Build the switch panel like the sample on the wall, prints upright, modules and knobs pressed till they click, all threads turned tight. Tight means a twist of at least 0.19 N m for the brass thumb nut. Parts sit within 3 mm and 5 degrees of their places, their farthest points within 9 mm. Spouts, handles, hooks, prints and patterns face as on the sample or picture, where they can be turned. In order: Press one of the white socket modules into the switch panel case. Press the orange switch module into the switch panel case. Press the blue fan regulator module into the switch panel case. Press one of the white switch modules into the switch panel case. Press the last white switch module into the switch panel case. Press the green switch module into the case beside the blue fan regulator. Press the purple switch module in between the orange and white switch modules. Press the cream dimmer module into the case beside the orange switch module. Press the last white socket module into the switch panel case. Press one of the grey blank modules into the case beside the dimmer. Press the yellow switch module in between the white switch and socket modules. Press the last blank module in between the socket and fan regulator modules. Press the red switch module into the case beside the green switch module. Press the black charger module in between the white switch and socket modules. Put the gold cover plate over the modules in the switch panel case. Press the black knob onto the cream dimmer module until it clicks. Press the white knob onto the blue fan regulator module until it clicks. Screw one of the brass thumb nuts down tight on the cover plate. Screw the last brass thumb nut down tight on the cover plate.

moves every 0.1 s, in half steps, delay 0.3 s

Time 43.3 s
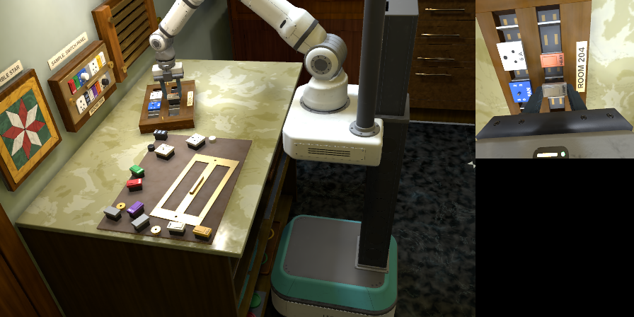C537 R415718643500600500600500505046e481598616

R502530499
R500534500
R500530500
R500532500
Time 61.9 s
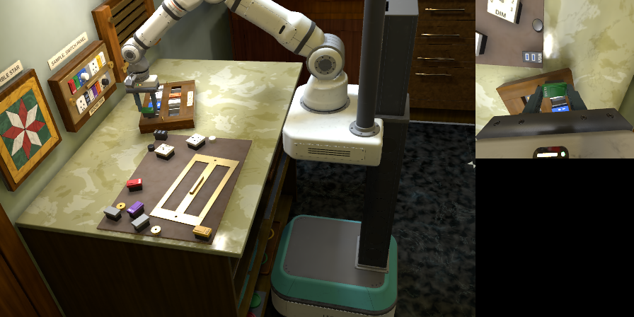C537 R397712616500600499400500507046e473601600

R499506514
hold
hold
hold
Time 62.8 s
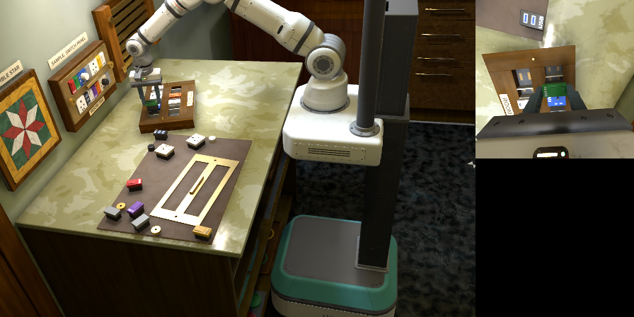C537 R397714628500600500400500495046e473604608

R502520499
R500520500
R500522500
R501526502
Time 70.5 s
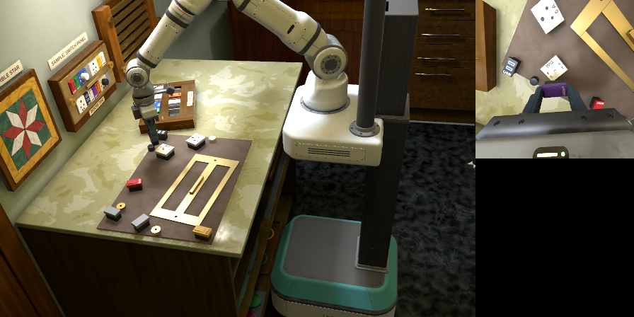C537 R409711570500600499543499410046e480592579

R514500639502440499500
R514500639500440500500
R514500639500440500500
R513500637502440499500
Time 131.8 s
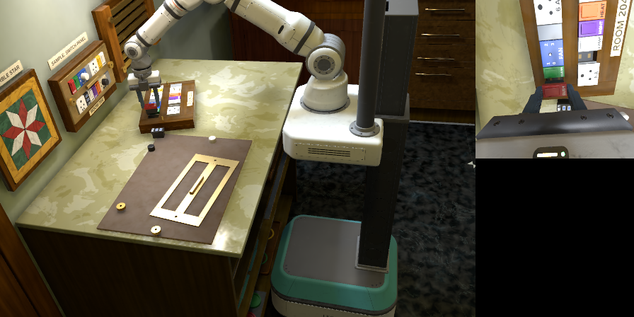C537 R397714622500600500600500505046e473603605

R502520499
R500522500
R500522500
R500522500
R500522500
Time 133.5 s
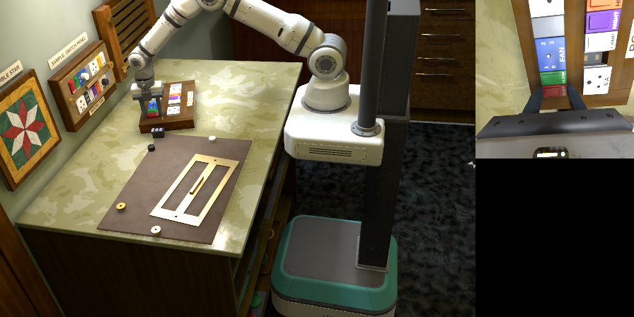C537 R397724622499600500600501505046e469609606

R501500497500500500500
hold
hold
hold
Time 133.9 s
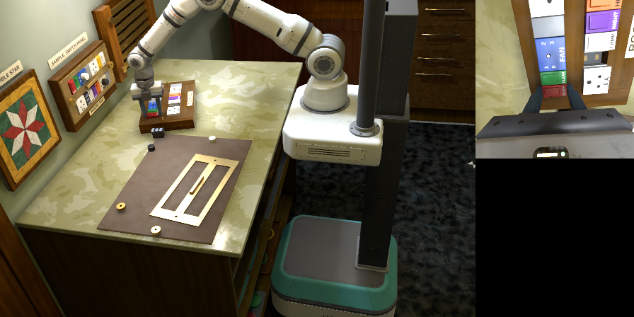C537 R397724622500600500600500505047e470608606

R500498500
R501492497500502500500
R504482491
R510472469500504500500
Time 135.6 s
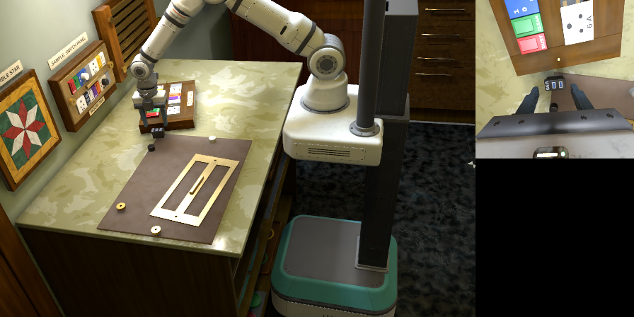C537 R404721600500600501600501494062e473600594

R501522502
R500528500
R502524499
R502516499500500500460
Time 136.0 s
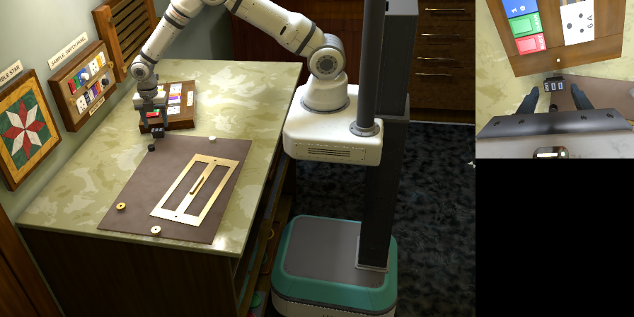C537 R404723600500600500600500494062e473601594

R500508500500500500460
R500502500500500500460
R500500500500500500460
R500498500500500500460
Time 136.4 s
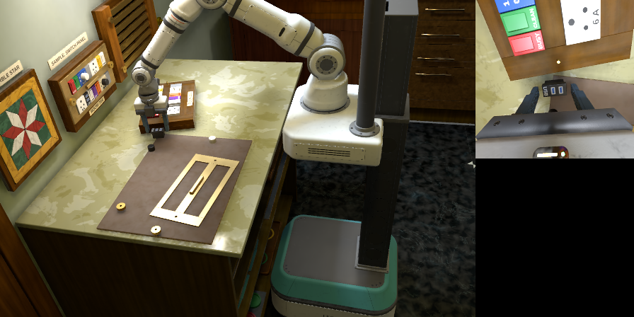C537 R404727600500600500600500494062e471603594

R500498500500500500490
R501498502500500500490
R502488503500506500490
R502474508498516501500
R506450515498536501500
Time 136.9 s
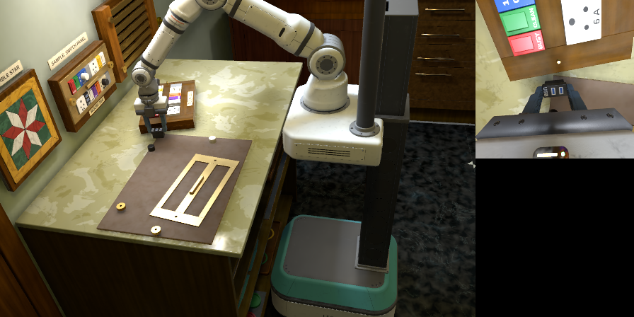C537 R404728600501600500600499494046e470603594

R509434525500558500500
R512432533502580499500
R513446539500594500500
R515470542500602500500
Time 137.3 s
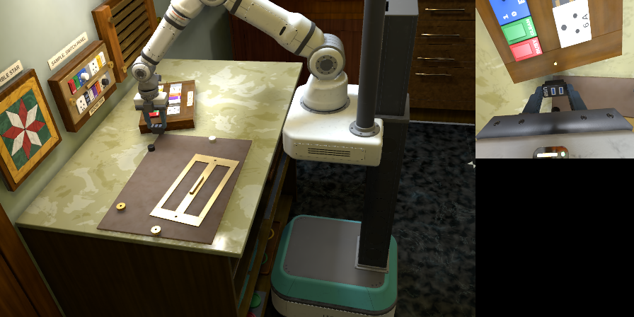C537 R404724601500600499599500486046e473600595

R515488542500604500500
R515498542500604500500
R515500542500604500500
R516500544500604500500
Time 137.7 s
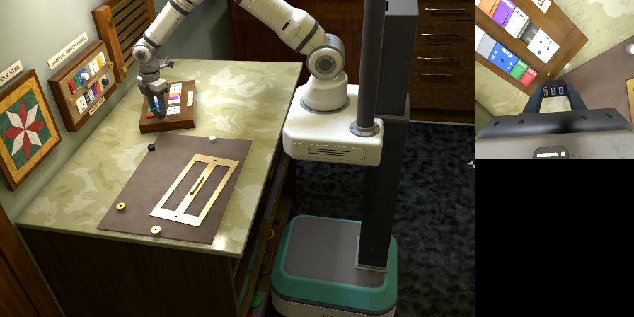C537 R407711609500600500568500427046e479594598

R515500542500606500500
R515500542500606500500
R515500542500604500500
R514500545500604500500
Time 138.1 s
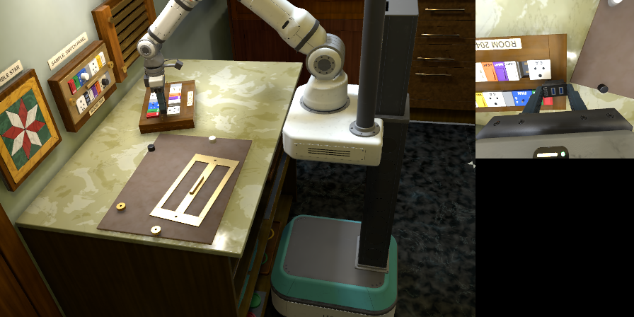C537 R410711618500600500500500400046e480593603

R513500543500604500500
R514500540500600500500
R513502536500590500500
R511508528500572500500
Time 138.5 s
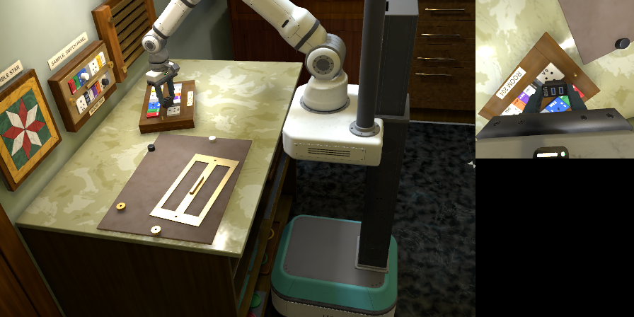C537 R413711627500600500432500427046e482593607

R506512519500550500500
R503512510500528500500
R500508504501512502500
R501504502
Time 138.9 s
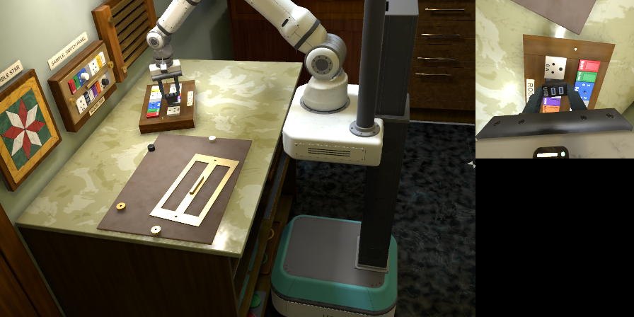C537 R415712635500600499402500482046e483593612

hold
hold
hold
R499504498
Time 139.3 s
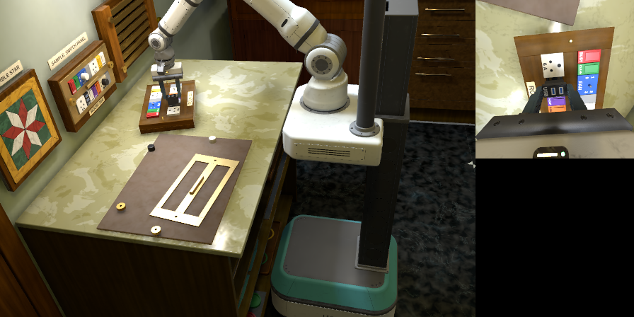C537 R416714636500600500400500495046e482594613

R499512498501500497500
R502520499
R502522499
R502520499
R500518500
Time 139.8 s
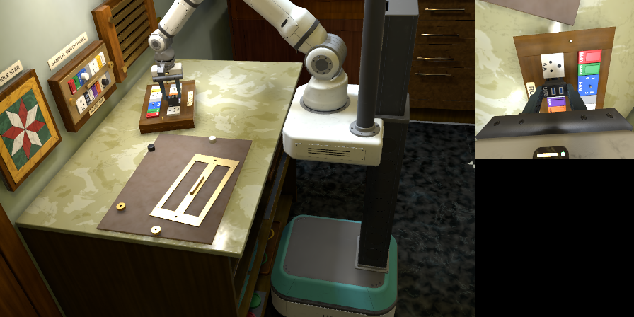C537 R416715636500600500400500495046e482595613

R500522500
R500526500
R500526500
R502528499
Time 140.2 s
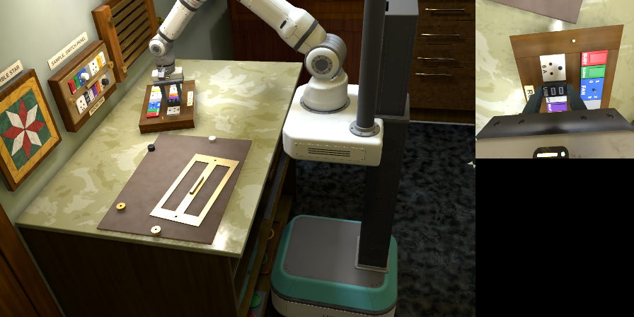C537 R416719636501600500400501495046e480597613

R502538499
R502538499
R502538499
R502542499
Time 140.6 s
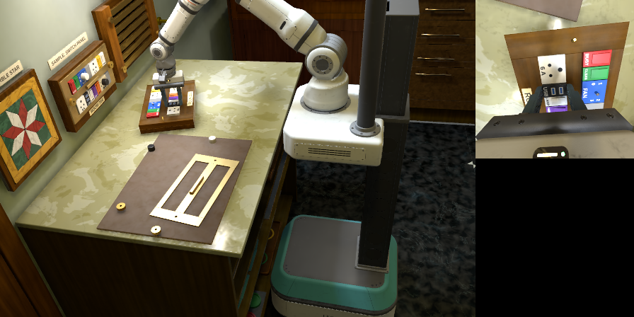C537 R416723636500600500400500495046e478599614

hold
hold
R502520499
R500504500502500499512
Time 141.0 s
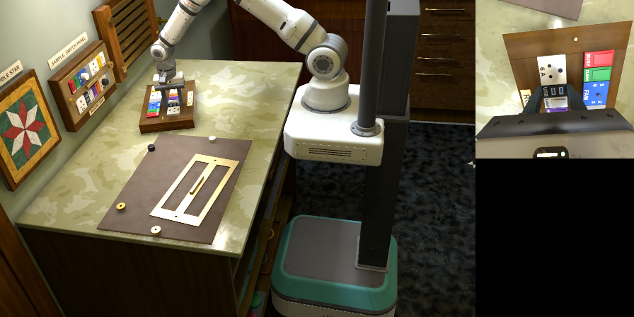C537 R416724636500600499400500495046e477600614

R500500500
R500498500
hold
R500496500
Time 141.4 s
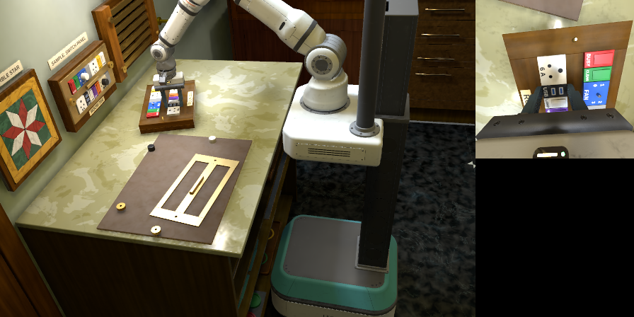C537 R416724636501600500400501496053e478600614

R500490500
R501480497
R504470486500496500500
R507466471500492500500
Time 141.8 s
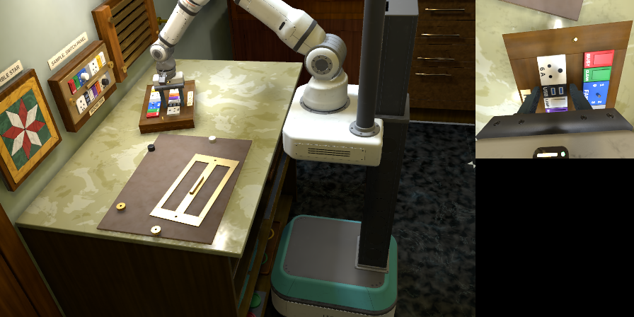C537 R416724636501600500400501495058e478600614

R514474444500484500500
R523486418500476500539
R529496392500468500500
R533500376500464500500
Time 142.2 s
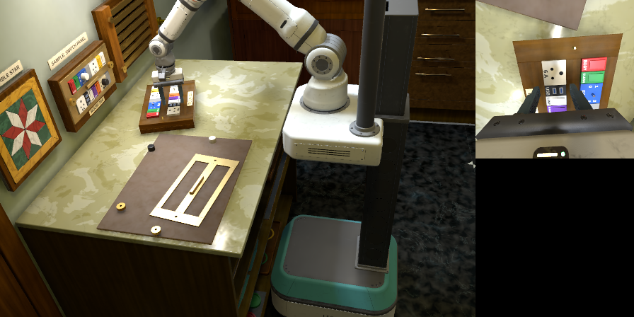C537 R416718632501600500400501491058e480596611

R534500368498462501500
R534500366497462499500
R534500366499462498500
R534500366499462498500
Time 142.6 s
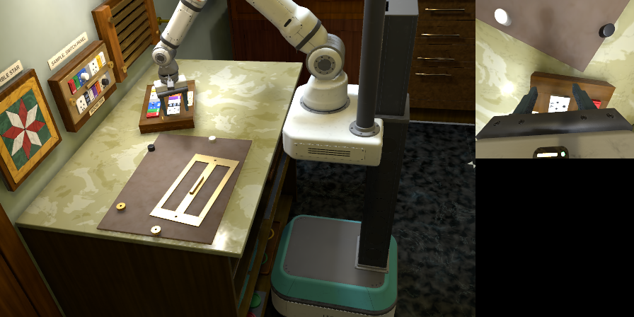C537 R422717613500600501404501472068e484589600

R534500366500462500500
R535500367498462501500
R535500367497462499500
R534500366497462499500
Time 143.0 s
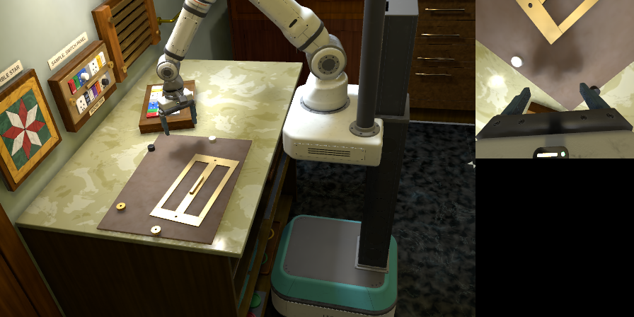C537 R430717582501600501417501444097e487585586

R533502364499460498500
R533506367500462500500
R531514377498464501500
R528522390497468499500
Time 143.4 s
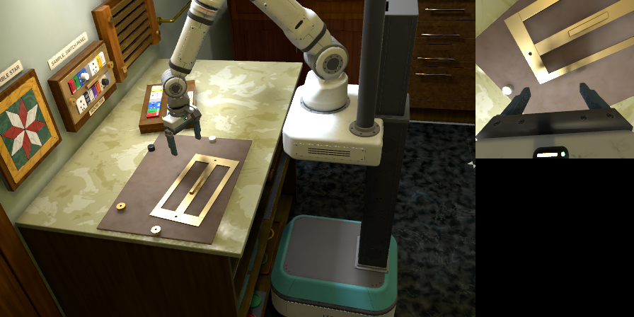C537 R438717554500600500436501423097e490583571

R522528416499476498500
R514528444499484498500
R507520471
R503512489498498501500
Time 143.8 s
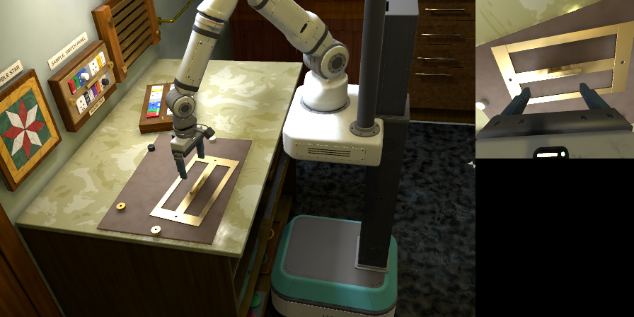C537 R444720529501600501457501410097e493585556

hold
hold
hold
R498504501
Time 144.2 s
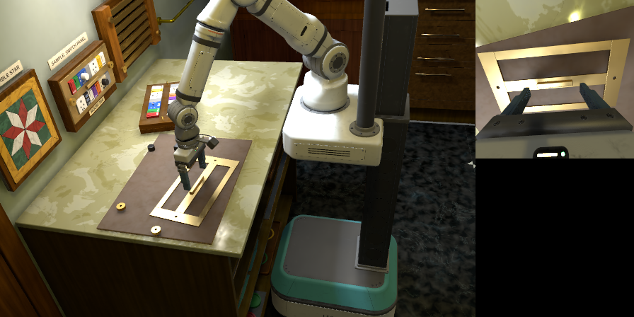C537 R446724524501600500461500408097e491589551

R498512501500498500500
R498526501
R498534501
R500530500
R500520500498500501460
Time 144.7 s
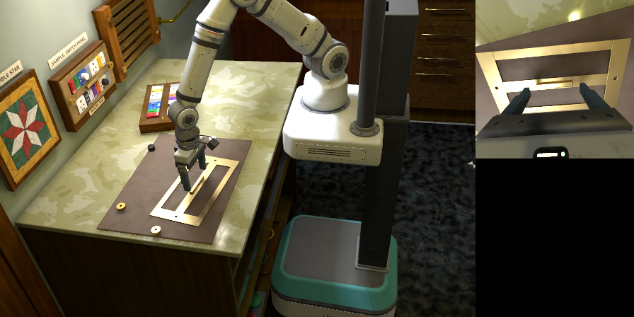C537 R446725524500600500461500408097e491589551

R503510501498500501460
R501502502500500500460
R500498500500500500460
R499500498500500500460
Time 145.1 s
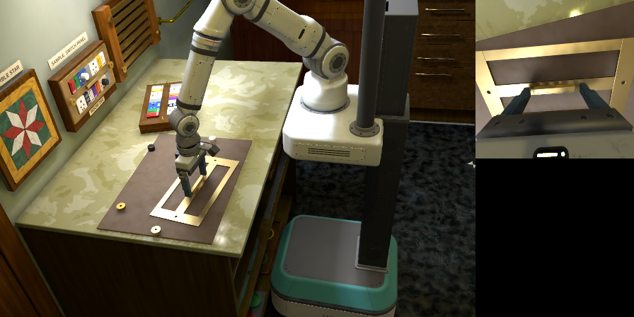C537 R445731524500600500462500407097e488593549

R500500500500500500490
R500498500500500500490
R499488503500500500490
R497474506
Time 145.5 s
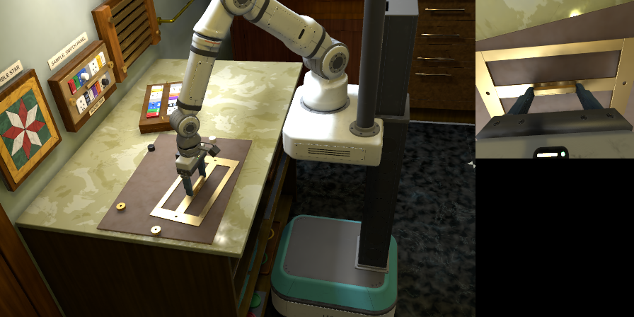C537 R445731524500600500462500407081e488593549

R493448525500498500500
R486428549500496500500
R475424581500492500500
R467438608500490500500
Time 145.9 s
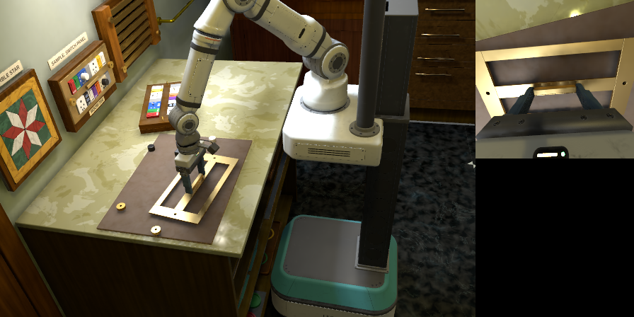C537 R445728525500600500462500407081e488592550

R460462628500488500500
R457482639501486502500
R456496642503486501500
R456500642502486499500
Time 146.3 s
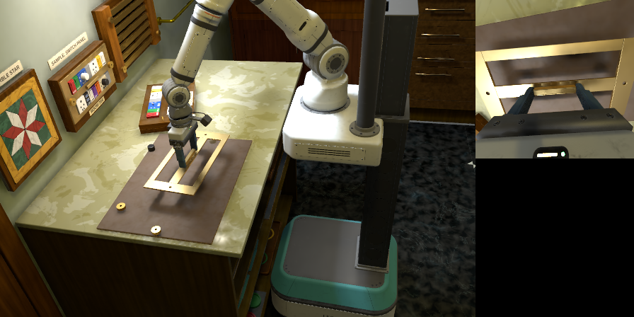C537 R439715543500600499468499405081e493583562

R456500642502486499500
R454498643501486502500
R454498643501486502500
R453500641500486500500
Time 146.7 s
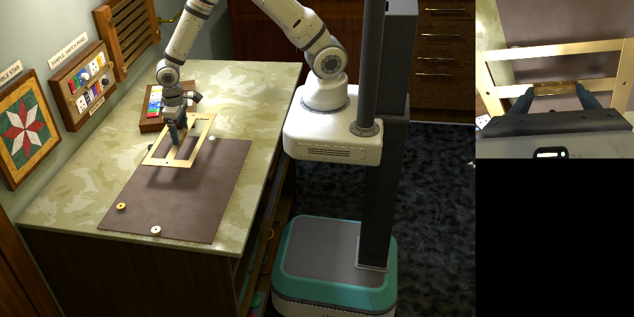C537 R430714572501600499479499402081e490583577

R453500641502488499500
R456500642503488501500
R456498642503486501500
R456498642501486502500
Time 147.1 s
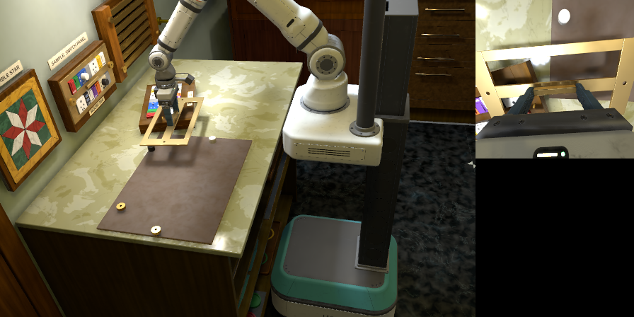C537 R420714601500600499489499401081e485587593

R457500635500486500500
R460502624500488500500
R469504596503492501500
R478508567503494501500
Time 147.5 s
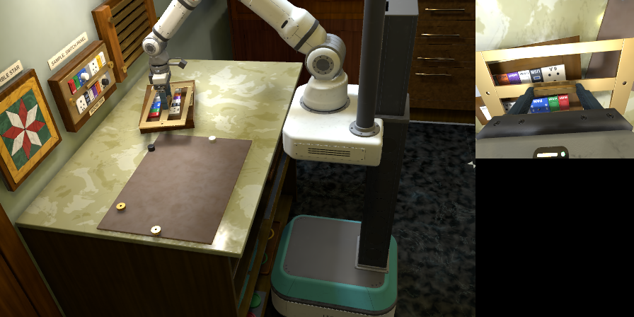C537 R411714630500600499499499400081e481594607

R487508535
R494506515
hold
hold
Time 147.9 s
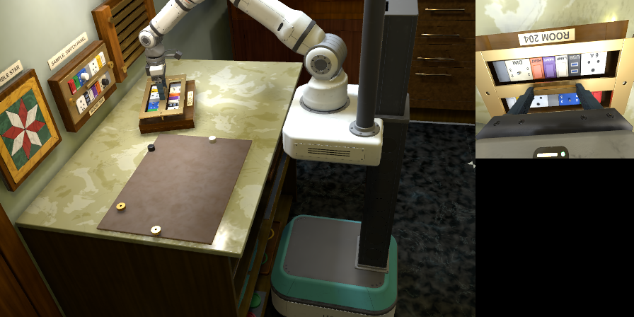C537 R405715648500600500505500400081e477603618

hold
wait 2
R502502499
R502506499
R503508498
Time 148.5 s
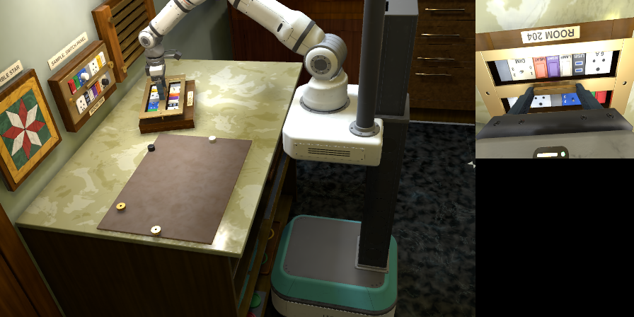C537 R405716649500600500505500400081e476605619

R503508498
R502508499
R500510500
R500510500
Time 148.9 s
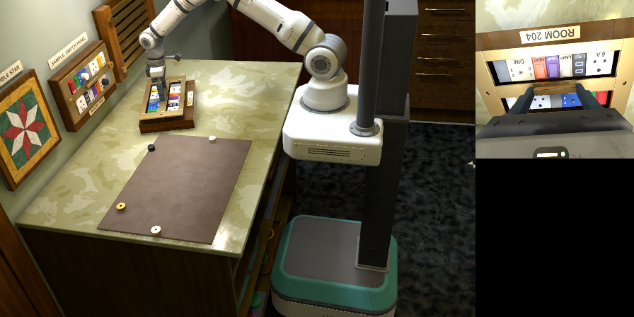C537 R405718649500600500505500400081e476605619

R500508500501498502500
R502508499
R502508499
R500510500
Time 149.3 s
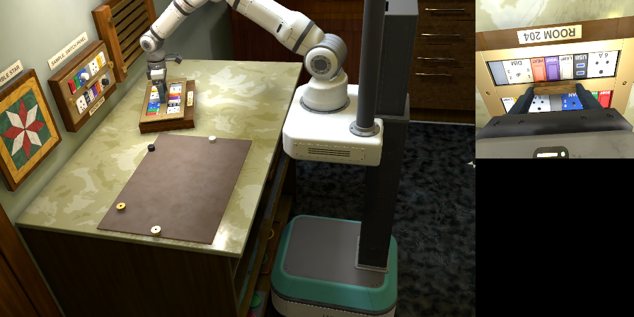C537 R405720649500600500505500400081e475607620

R500508500
hold
hold
hold
